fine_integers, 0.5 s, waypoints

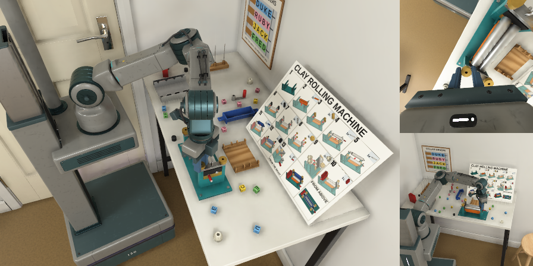R 271 -458 118, 0 -1 -100, 88 47 0, 24. Camera 24 -932 796, 32 62 -72, 89 -46 0
27057,-45846,11782,16139,26913,-86,2380

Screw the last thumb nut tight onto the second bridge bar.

27058,-45856,11770,14416,27878,-77,3880
